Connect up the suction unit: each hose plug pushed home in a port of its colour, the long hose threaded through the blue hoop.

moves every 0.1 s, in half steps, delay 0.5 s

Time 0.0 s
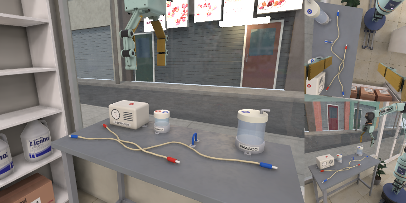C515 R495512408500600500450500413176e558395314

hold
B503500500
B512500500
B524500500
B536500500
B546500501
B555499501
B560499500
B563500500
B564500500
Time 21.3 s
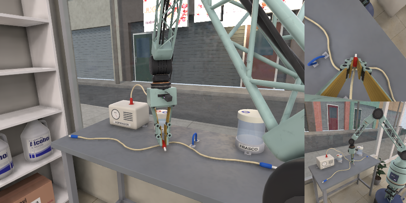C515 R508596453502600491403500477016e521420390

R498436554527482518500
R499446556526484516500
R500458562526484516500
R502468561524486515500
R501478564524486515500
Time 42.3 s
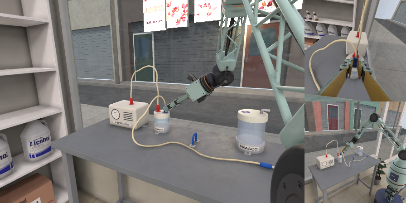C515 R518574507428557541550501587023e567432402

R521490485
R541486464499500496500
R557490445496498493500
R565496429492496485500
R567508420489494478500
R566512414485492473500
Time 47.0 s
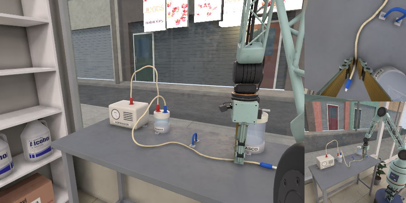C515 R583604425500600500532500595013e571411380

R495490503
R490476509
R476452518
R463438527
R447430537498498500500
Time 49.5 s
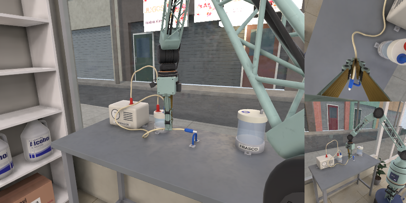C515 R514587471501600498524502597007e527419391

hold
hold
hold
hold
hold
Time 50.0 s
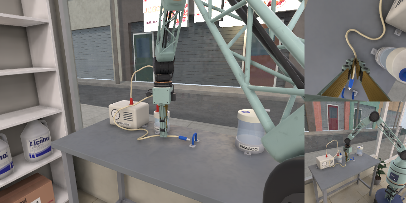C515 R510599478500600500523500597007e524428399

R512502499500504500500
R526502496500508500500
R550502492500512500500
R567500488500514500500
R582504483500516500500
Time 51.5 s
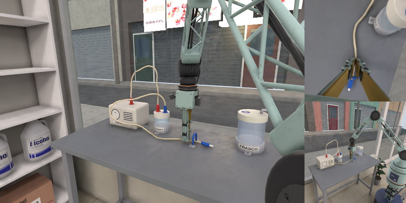C515 R538603471499600501543500590007e541425398

hold
hold
hold
hold
R500500500500500500525
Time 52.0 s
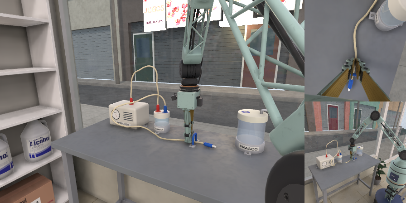C515 R540603470500600500544500590007e542425398

hold
hold
hold
hold
hold
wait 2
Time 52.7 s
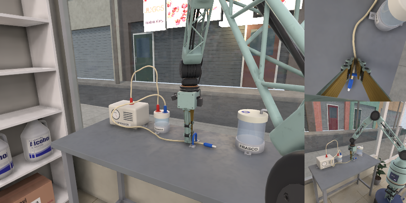C515 R540603470500600500544500590017e542425398

R500492498
R500484500
R500468500
R500458500
R500446500
R503442497498500499500
R513448493493502489500
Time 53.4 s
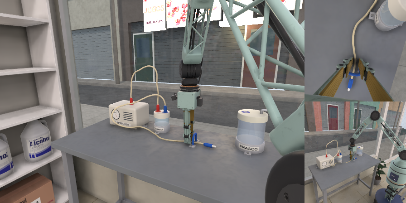C515 R540603470500600500544500590031e542425398

R525456484487506478500
R538472479482508469500
R547490474480508466500
R551508472477506464500
R549520472477506462500
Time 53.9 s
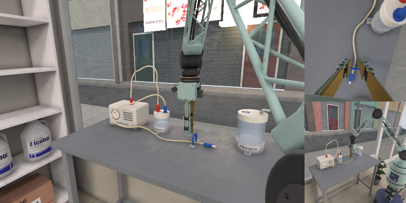C515 R541591470501600500544500590032e542418392

R538536479479508462500
R525546486479508462500
R516546490482506467500
R511540493486502475500
R507528494
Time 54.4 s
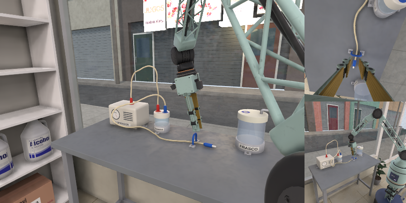C515 R550585464523596486549501587032e537420393

R503520497499500494500
hold
hold
hold
hold
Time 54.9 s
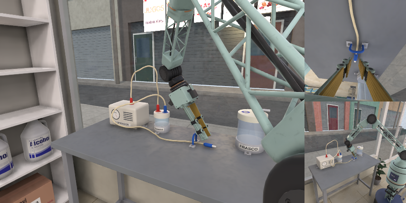C515 R557595460546583469555501584032e529437407

R504514499
R505526497498500499500
R507530496
R505524497
hold
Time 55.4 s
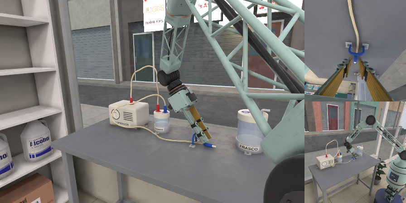C515 R558597460548582469555500584032e527439409

R502504500
hold
hold
hold
R500500500500500500468
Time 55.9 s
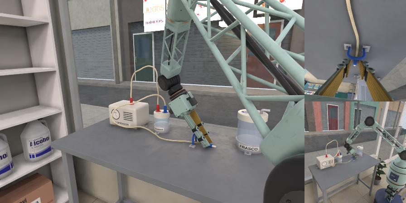C515 R559603459549581468555500584032e528443412

hold
hold
hold
hold
hold
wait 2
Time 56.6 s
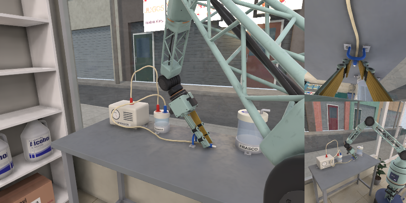C515 R559603459549581468555500584027e528443412

R507496494
R516492488503500503500
R528480479511500512500
R538466470517502521500
R541452464523504529500
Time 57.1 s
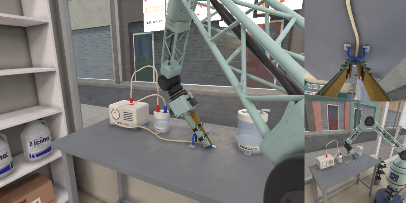C515 R559603459549581468555500584016e528443412

R541444466526506533500
R538436468525506535500
R535430473525506535500
R529428477524506533500
R524426480524506533500
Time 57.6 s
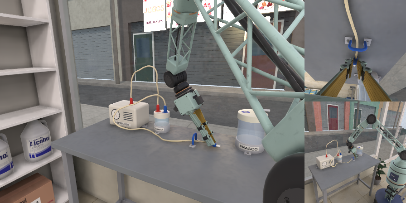C515 R564599455544586473555498584016e534433405

R521424483524504533500
R521422485524504533500
R521424485524504533500
R522426487524504533500
R525428492524504533500
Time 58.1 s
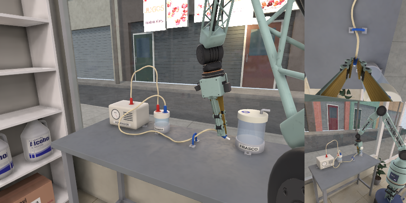C515 R573583448516599494559495581016e554407379

R530430497525504535500
R542436504527504535500
R552444512527504535500
R561462525527504535500
R566482536527502535500
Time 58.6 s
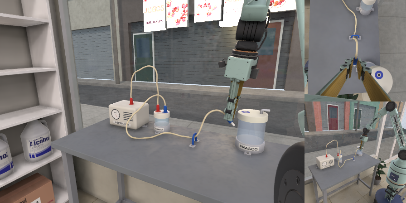C515 R579563443489598517563494577016e567393353

R567504542529504534500
R563514541529504534500
R551522533528506530500
R537528524525504527500
R520526514517504519500
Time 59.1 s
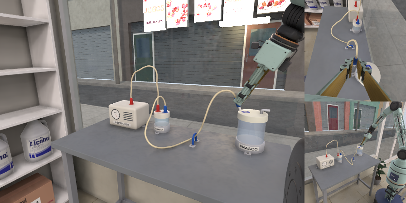C515 R590548445463585538568497574016e581391342

R510522506509502510500
hold
hold
hold
hold
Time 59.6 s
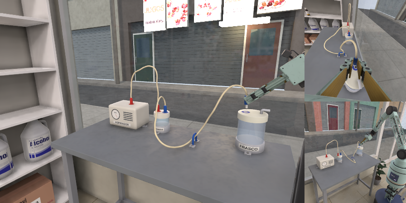C515 R605551454444562555570499571016e606404353

hold
R498506500
R496512501
R496514501500500502500
R496512501
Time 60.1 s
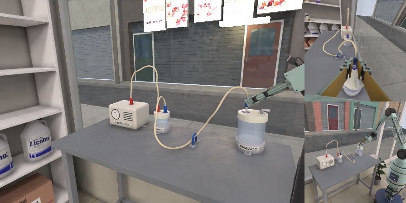C515 R606554454442558558571500571016e611408355

R498514500
R500516500
R500514500498500500500
hold
hold
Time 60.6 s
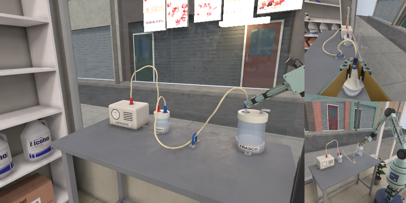C515 R606556455442557558571500571016e611409356

hold
hold
R498514500
R498524500498500499500
R497528503
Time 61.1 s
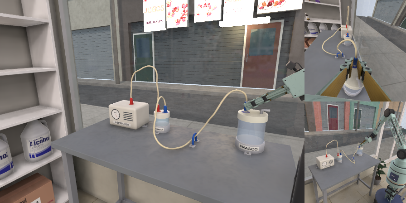C515 R606558455442557558571500570016e613411358

R495528503495500497500
R495526503
R495528503493500496500
hold
hold
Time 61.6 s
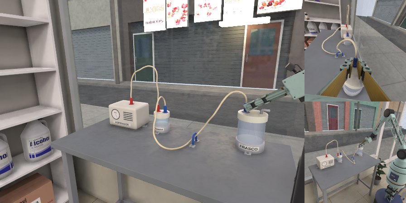C515 R606560455442557559571500570016e613411358

R497518503495498495500
R496510501497498497500
R498504500
R498498500498500499500
hold
hold
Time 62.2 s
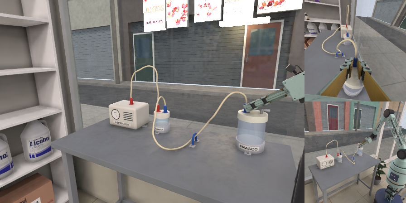C515 R606560455442556559571500570016e614412359

R498498499500500500516
hold
hold
hold
hold
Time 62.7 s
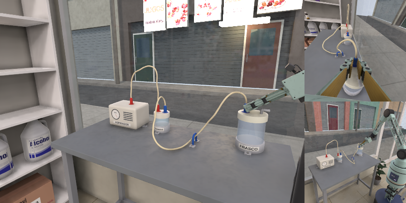C515 R606560455442557558571500571016e613412359

hold
hold
hold
R507494494
R515486484
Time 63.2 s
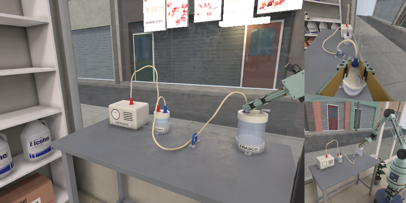C515 R605560455442558558571500571032e613411358

R525470467
R530456454
R530444444
R525438443
R515442449
R506454457
R502468473
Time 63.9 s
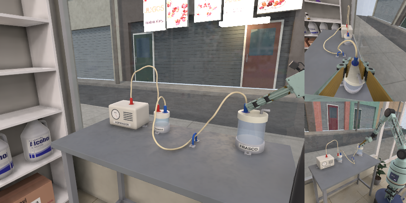C515 R608557452442557558571500570032e614409355

R502480483
R503490493
hold
hold
hold
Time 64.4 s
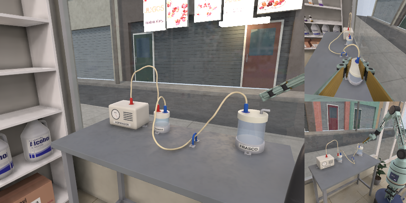C515 R614543438443558559571500570032e610400340

hold
hold
hold
hold
hold
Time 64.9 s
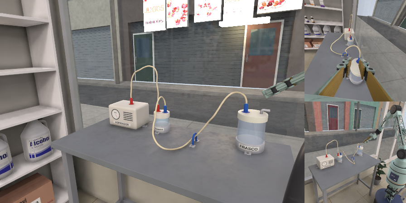C515 R614540436442558558571500570032e609398338

hold
hold
hold
hold
hold
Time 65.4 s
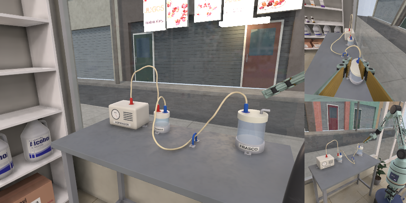C515 R614540436442557558571500571032e609399338

hold
hold
hold
hold
hold
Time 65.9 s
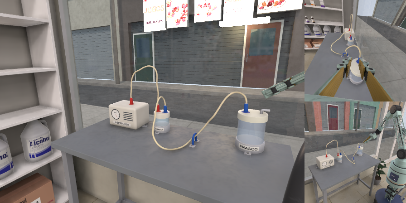C515 R614540436442557558571500571032e609399338

done
